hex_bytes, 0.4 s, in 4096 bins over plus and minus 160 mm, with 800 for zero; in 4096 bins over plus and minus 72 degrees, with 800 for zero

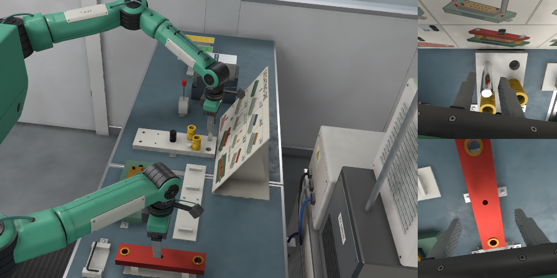R -57 937 718, 0 100 -1, -9 -1 -100, 78. L 82 974 1272, 1 100 1, -26 1 -96, 33. Base. Camera 1070, 5 63 77, 100 -7 0

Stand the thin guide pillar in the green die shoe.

8008008008008008004AA7FD7F67FC800800800FEE800800800
